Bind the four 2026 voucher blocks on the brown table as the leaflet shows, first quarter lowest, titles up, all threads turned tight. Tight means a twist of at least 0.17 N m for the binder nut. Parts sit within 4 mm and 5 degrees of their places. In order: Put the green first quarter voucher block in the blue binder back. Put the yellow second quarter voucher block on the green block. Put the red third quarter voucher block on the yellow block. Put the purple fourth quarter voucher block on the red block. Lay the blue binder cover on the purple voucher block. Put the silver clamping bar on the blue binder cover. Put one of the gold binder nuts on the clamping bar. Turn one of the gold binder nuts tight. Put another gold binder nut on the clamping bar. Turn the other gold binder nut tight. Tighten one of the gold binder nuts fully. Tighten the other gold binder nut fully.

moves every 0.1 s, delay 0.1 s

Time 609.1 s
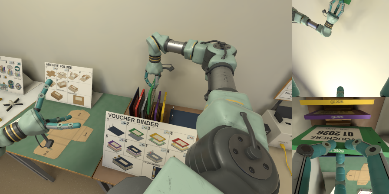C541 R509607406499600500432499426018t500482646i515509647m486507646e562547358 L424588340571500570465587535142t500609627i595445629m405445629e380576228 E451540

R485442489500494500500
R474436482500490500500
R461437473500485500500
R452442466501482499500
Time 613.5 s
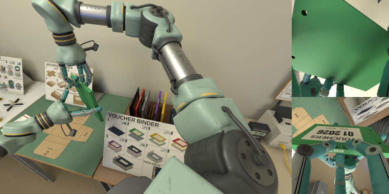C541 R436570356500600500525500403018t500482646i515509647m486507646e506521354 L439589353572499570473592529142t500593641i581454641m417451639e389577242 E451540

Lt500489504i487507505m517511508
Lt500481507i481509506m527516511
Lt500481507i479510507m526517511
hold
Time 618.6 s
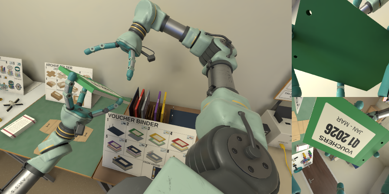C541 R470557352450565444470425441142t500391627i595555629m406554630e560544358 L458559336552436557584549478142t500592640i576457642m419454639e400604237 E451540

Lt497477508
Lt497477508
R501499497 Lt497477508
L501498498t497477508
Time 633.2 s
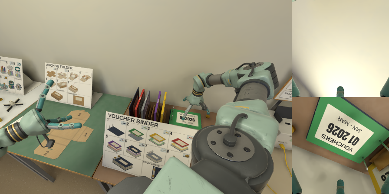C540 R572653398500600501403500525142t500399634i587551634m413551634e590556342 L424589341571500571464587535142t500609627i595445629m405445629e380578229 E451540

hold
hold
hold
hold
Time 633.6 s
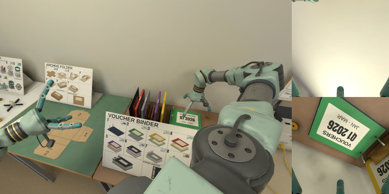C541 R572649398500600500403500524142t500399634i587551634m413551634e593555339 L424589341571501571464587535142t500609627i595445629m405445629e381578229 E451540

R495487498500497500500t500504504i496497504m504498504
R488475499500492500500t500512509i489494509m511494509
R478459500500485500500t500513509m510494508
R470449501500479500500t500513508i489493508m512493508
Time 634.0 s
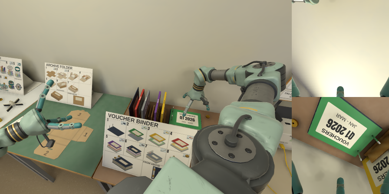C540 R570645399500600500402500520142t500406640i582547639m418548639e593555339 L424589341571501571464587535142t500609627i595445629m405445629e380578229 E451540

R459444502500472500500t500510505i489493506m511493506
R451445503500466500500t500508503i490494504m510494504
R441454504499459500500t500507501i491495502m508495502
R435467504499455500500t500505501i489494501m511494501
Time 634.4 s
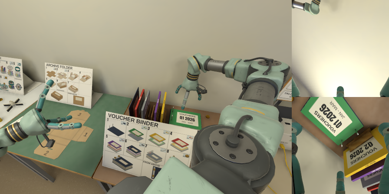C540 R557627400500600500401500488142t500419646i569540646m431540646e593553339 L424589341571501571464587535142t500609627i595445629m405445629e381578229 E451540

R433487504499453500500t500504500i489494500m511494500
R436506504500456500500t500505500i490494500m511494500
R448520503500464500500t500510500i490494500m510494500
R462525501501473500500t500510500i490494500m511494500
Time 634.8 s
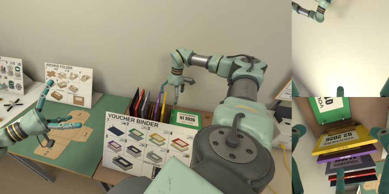C541 R536624401500600499420499441120t500426647i556533647m444533646e583555347 L424589341571501571464587535142t500609627i595445629m405445629e381578229 E451540

R479518499500484500500t500509500i490494500m511494500
R490509498t500508500i490494500m511494500
Rt500508500i490494500m511494500
Rt500509500i490494500m510494500
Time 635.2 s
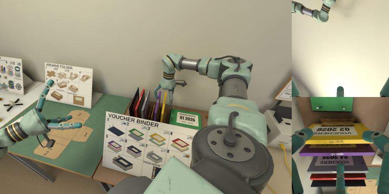C541 R528630402500600499432499426093t500438647i545526647m456526646e576557351 L425589341571501571464587535142t500609627i595445629m405445629e381578228 E451540

Rt500510500i490494500m510494500
R500498499t500510500i490494500m510494500
Rt500510500i489494500m510494500
Rt500511500i489494500m510494500
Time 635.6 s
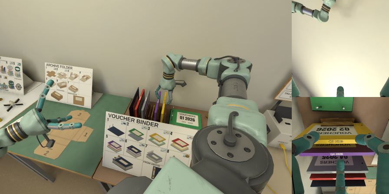C541 R528630402500600499432499427067t500450647i533519647m468519647e576557351 L425589341571501571464587535142t500609627i595445629m405445629e381578229 E451540

Rt500512500i489494500m510494500
Rt500512500i491495500m509495500
Rt500513500i495497500m504497500
Rt500513500i497498500m503498500
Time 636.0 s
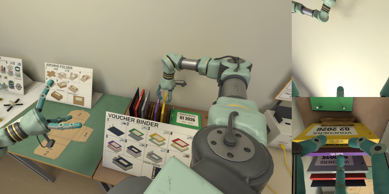C541 R528630402500600499432499427040t500464647i521512647m479512647e576557351 L425589341571501571464587535142t500609627i595445629m405445629e381578229 E451540

Rt500508499i498499499
Rt500509496i487493494m513493494
Rt500505500i499500500m501500500
Rt500508497i490494495m510494495
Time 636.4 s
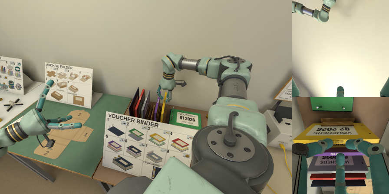C541 R528630402500600499432499427022t500477645i514508644m485508644e576557351 L425589341571501571464587535142t500609627i595445629m405445629e381578229 E451540

Rt500497502i506503503m495503503
Rt500499501
hold
hold
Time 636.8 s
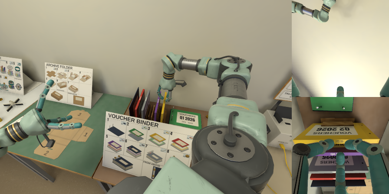C541 R528630402500600499432499427025t500478646i517510646m483510646e576557351 L425589341571501571464587535142t500609627i595445629m405445629e381578229 E451540

hold
R500507499501500500500
R501516499
R501523499
R501524499501499500500
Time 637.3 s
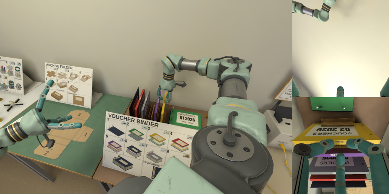C540 R528632402500600500432500427027t500478646i519511647m482511647e576558352 L425589341571501571464587535142t500609627i595445629m405445629e381578229 E451540

R500521499
R500517499
R500510499
hold
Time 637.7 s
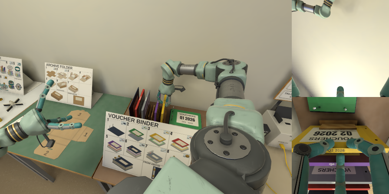C541 R528640402500600500433500426027t500478646i519511647m482511647e574560352 L425589341571501571464587535142t500609627i595445629m405445629e381578229 E451540

Rm499500500
hold
hold
Rt500503500i498499500m503498500
R501500498m513493495
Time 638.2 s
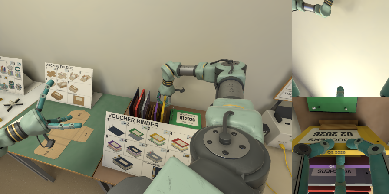C540 R528641403499600501433500426027t500478646i519511647m482510646e574560352 L425589341571501571464587535142t500609627i595445629m405445629e381578229 E451540

Rt500502500
hold
Rt500501500i498499499
Rt500502500i497499499m508495497
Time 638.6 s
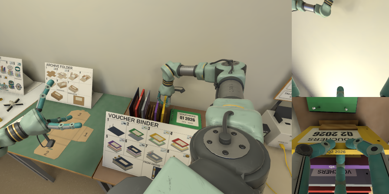C540 R528641402500600500433500426020t500480647i518510647m488507645e574560352 L425589341571501571464587535142t500609627i595445629m405445629e381578229 E451540

Ri495500499
Rt500503500i494500499
Rt500504499
Ri494501498
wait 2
R500489498
R500476498
R500458498
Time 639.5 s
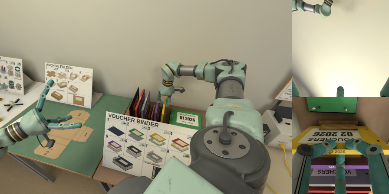C540 R528641402500600500433500426019t500481647i516509647m487507646e574560352 L425589341571501571464587535142t500609627i595445629m405445629e381578229 E451540

R500443498
R500437497
R500438497
R500449498
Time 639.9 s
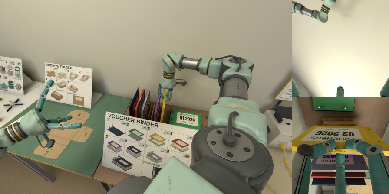C541 R528626402500600501433500426018t500482647i516509646m487507647e577556350 L425589340571501571464587535142t500609627i595445629m405445629e381578228 E451540

R499462499
R500477499
hold
hold
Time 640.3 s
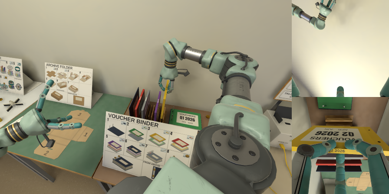C541 R528613402500600500433500426018t500482647i516509646m487507647e578554350 L425589341571501571464587535142t500609627i595445629m405445629e381578229 E451540

hold
hold
hold
hold
hold
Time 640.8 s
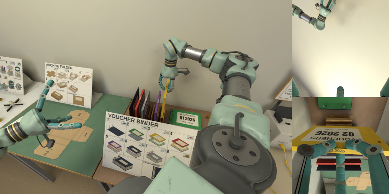C541 R528612402500600500433500426018t500482647i516509646m487507647e578554350 L425589340571501571464587535142t500609627i595445629m405445629e381578228 E451540

L499498498
hold
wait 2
R499488497
R497478497
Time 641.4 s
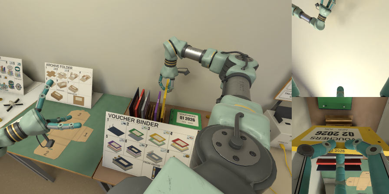C541 R528612402500600500433500426018t500482647i516509646m487507647e578554350 L424589340571501570464587535142t500609627i595445629m405445629e381578228 E451540

R495464497500499500500
R491455496500498500500
R477449492500494500500
R461446487500489500500
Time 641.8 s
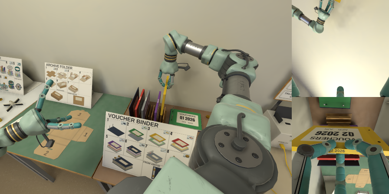C541 R527603402500600500433500425018t500482647i516509646m487507647e576552351 L424589340571501571464587535142t500609627i595445629m405445629e381578228 E451540

R446449481500484500500
R437453477500482500500 L500499498
R433459473500481500500
R432462471500480500500e450475515
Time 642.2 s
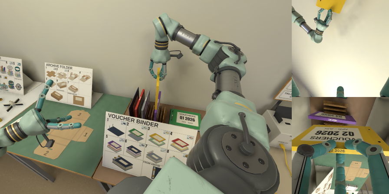C541 R512587397500600500445500416018t500482647i516509646m487507647e566548356 L424589340571501571464587535142t500609627i595445629m405445629e381578228 E451540

R432465469500480500500e449473512
R432468467500479500500
R431471466500479500500
R431473465500479500500
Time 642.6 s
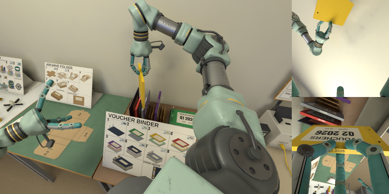C541 R490576388500600500465500406018t500482647i515509646m487507647e551540360 L424589340571501571464587535142t500609627i595445629m405445629e381578228 E451540

R430476464500478500500
R430479462500478500500
R430483460500478501500
R431487459500478501500
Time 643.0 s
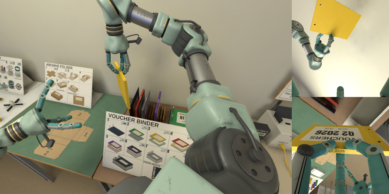C541 R467569377501600500489500401018t500482647i515509646m487507647e532533361 L425589341571501571464587535142t500609627i595445629m405445629e381578228 E451540

R434495457501479501500
R440503457500480500500
R450510461500483500500
R463512468500487500500
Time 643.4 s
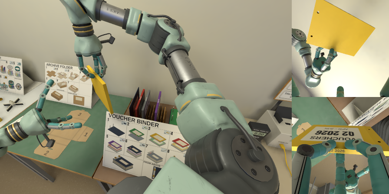C541 R446567364500600501514501401018t500482647i515509646m487507647e513530358 L425589341571501571464587535142t500609627i595445629m405445629e381578229 E451540

R478509479500492501500
R490504488
hold
hold
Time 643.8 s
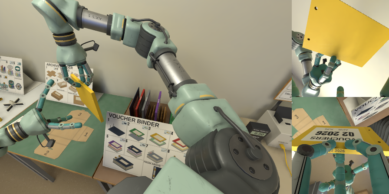C540 R436571356500600500525500403018t500482647i515509646m487507647e504532356 L425589341571500571464587535142t500609627i595445629m405445629e382578229 E451540

hold
hold
hold
hold
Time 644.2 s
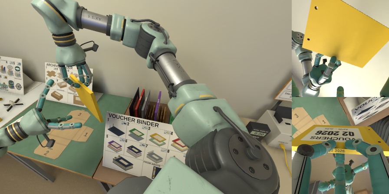C541 R435571356500600500525500403018t500482647i515509646m487507647e503532356 L425589341571501571464587535142t500609627i595445629m405445629e381578229 E451540

R501499498
hold
hold
hold
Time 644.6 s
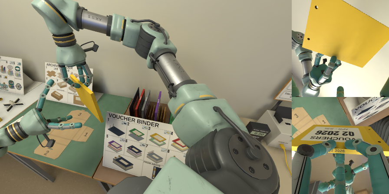C541 R436571356500600500525500403018t500482647i515509646m487507647e504532356 L425589341571501571464587535142t500609627i595445629m405445629e381578229 E451540

L511500506499501497500
L521501514497501495500
L531502522497501494500
L533502525497501495500
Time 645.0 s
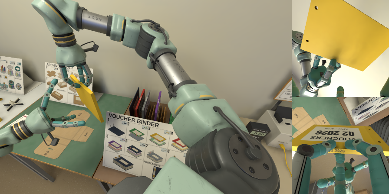C540 R436571356500600500525500403018t500482647i515509646m487507647e504532357 L429589344572499570468588534142t500609627i595445629m405445629e383579231 E451540

L531501524
L526499521
R501497498 L517498513
hold
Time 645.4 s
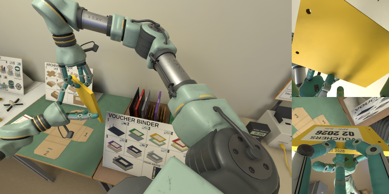C541 R436571356500600500525500403018t500482647i515509646m487507647e503532356 L438590352572498569471590532142t500609627i595445629m405445629e389580240 E451540

L503498500
hold
hold
hold
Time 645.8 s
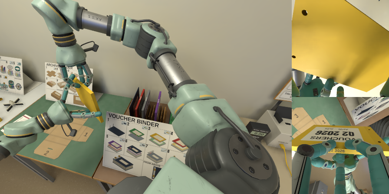C541 R436571356500600500525500403018t500482647i515509646m487507647e504532356 L439590353572498569471590532142t500609627i595445629m405445629e390580242 E451540

Lt500492507i492505506m508505506
Lt500488510i489507509m512507509
Lt500488509i489507508
Lt500487509i490505507m510506507
Lt500489508i492505506m510506508
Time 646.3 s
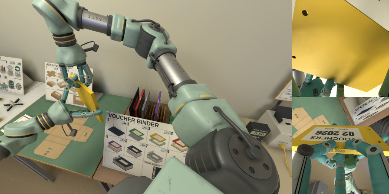C541 R436571356500600500525500403018t500482647i515509646m487507647e504532356 L439590353572498569471590532142t500599636i586451636m415451636e390580242 E451540

Lt500491507i489506508m505503504
Lt500504497i493504506m500500499
L501498498500500500500t500495501i493504503m510507505
Lt500488504i486508505m520513509
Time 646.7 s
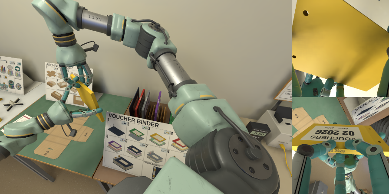C541 R436571356500600500525500403018t500482647i515509646m487507647e504532356 L439590353572498569471590532142t500593641i579454642m417451638e390580242 E451540

Lt500480508i480510506m527517511
hold
Lm524517510
Lm524518510
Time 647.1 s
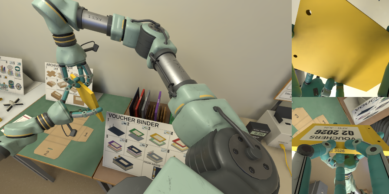C541 R436571356500600500525500403018t500482647i515509646m487507647e504532356 L439590353572498569471590532142t500591641i576457642m420452639e390580242 E451540

hold
Lm524519510
hold
R500499497t500499500i501500501m507496497
Rt500499500i501500500m502499499 Li483507506m523520510
Rm499501500
R501498498t500499500i501502500m498502500
Rt500498500i502503500m497502500
R501498498t500496500i504503500m496502500
Rt500489499i510507500m488507500
Rt500482499i516510500m482511500 Lt499482507i485507506m524520511
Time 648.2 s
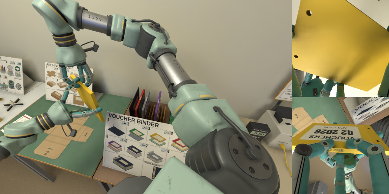C541 R436571356500600500525500403025t500478648i519510647m484509647e504532356 L439590353572498570471590532142t500592640i575457643m419454639e390581242 E451540

Rt500477499i522513500m478514500 Lt499482507i486507505m524520510
Rt500475500i524514500m476515500 Lt499482507
Rt500474500i525514500m476514500 Lt498481507
Rt500475500i525514500m475514500 Lt498481507m524520510
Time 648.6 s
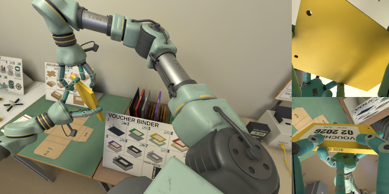C541 R436571356500600500525500403075t500453647i539523647m462522647e504532356 L439590353572498569471590532142t500592640i575457643m419454639e390580242 E451540

Rt500473499i523513499m475514499 Lt498481507i487506505m524521510
Rt500473495i524514494m476514495 Lt498481507
Rt500477492i524514488m476514489 Lt498481507i488506505
Rt500475484i525515483m476514484 Lt498480507
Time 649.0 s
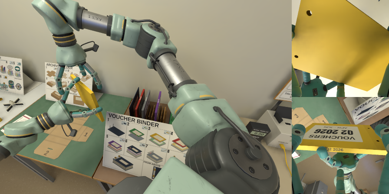C541 R436571356500600500525500403142t500419646i569540646m431539647e504532356 L439590353572498569471590532142t500592640i575457643m419455639e390580242 E451540

Rt500480485i519511486m480512485 Lt498480507
Rt500486488 Lt498480507i489505504m525521510
Ri505503496 Lt498480507
Lt498480507
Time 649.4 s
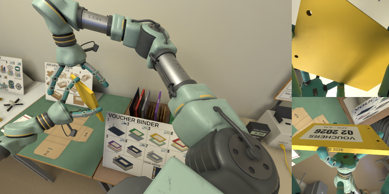C541 R436571356500600500525500403142t500393629i594554630m407554631e504532356 L439590353572498569471590532142t500592640i575457643m419455639e390580242 E451540

R500497498 Lt498480508i490505504
R500486498 Lt498480508
R501473497 Lt497479508i491505504
R506457497499501501500 Lt497479508i491504504
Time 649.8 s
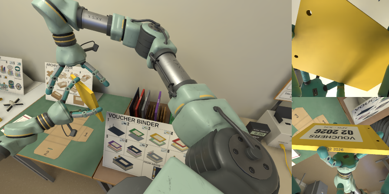C541 R436570356500600500525500403142t500391627i596555629m405555629e504531356 L439590353572498569471590532142t500592640i575457642m419455639e390580242 E451540

R513447496496502502500 L502495497500500499500t497479508
R528447494490506504500 L508487493499502494500t497479508i491504504m525522510
R542453493485510506500e535492506 L516475488497504487500t497479508i492504503
R551466490479515508500e546511514 L526461481494508477500t497479508
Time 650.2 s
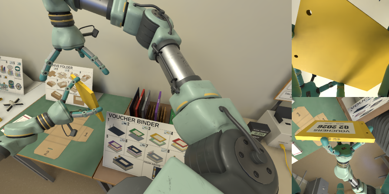C541 R439556355498600496523497403142t500391627i596555629m405555629e507522354 L440589353572497569473591532142t500592640i576457642m419455640e391580242 E451540

R554478489475519509500 L534450476491511467500t497478508i492503503
R550491489472523509500 L537445473488514460500t497478508
R545499490471526509500 L534445471486516455500t497478508m524522510
R538508492470527508500 L528451472484517453500t497478508
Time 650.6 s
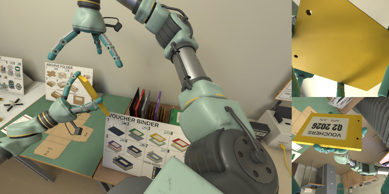C541 R455547352485595473506473404142t500391627i596555629m405555629e523528359 L449575346575480563506597524142t500592640i576457642m419455640e390583240 E451540

R532514494471527508500 L522459475483517451500t497478508
R527520498472526507500 L516471479483517452500t497478508
R522523501474525506500 L511482484483516454500t497478508m524523510
R517522503478521505500 L506493489485514460500t497478508
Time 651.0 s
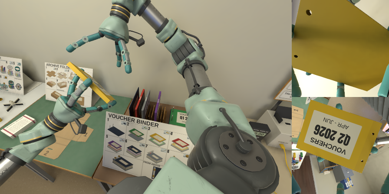C541 R465551350465580451482443420142t500391627i596555629m405555629e538548363 L457560338567451556558581500142t500592640i576457642m419455640e394593239 E451540

R512519503483516504500 L503500492487511468500t497478508
R507512501490510502500 L501502495492507480500t497478508
R503506499495505501500 L499501496496503490500t497478508i493504503
L499499498t497478508
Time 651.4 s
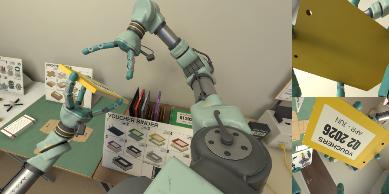C541 R469557351450566444471427439142t500391627i596555629m405555629e549561361 L458559336553436557584551480142t500592640i576457642m419455640e401605237 E451540

Lt497478508
Lt497478508
Lt497478508
Lt497478508
